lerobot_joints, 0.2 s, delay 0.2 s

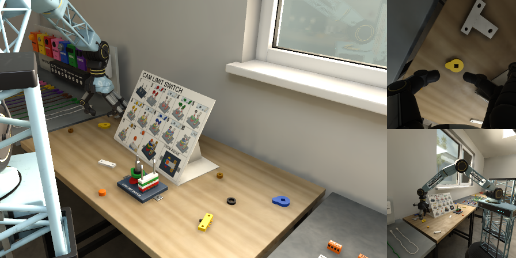R joints 13 54 -20 80 22 50 82, 771 -344 56, -1 1 -100, -52 -85 0, 49, tips 0 -37 159, 30 124 157, 0 35 161, -30 123 159. Torso joints 550. Camera -610 -166 636, 83 -37 -43, -39 -92 3
{"j1.pos": 13.5, "j2.pos": 54.1, "j3.pos": -20.3, "j4.pos": 79.9, "j5.pos": 21.6, "j6.pos": 50.5, "j7.pos": 81.6, "grip.pos": 32, "thumb_x.pos": 0.0, "thumb_y.pos": -37.2, "thumb_z.pos": 159.4, "index_x.pos": 30.3, "index_y.pos": 124.2, "index_z.pos": 157.0, "middle_x.pos": 0.0, "middle_y.pos": 35.3, "middle_z.pos": 161.4, "ring_x.pos": -30.3, "ring_y.pos": 122.7, "ring_z.pos": 158.8, "t1.pos": 549.8}

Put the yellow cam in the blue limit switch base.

{"j1.pos": 14.4, "j2.pos": 54.5, "j3.pos": -20.0, "j4.pos": 80.1, "j5.pos": 21.8, "j6.pos": 49.3, "j7.pos": 80.4, "grip.pos": 33, "thumb_x.pos": 0.0, "thumb_y.pos": -37.2, "thumb_z.pos": 158.8, "index_x.pos": 30.3, "index_y.pos": 123.4, "index_z.pos": 157.8, "middle_x.pos": 0.0, "middle_y.pos": 35.5, "middle_z.pos": 161.0, "ring_x.pos": -30.3, "ring_y.pos": 125.2, "ring_z.pos": 156.8, "t1.pos": 549.8}
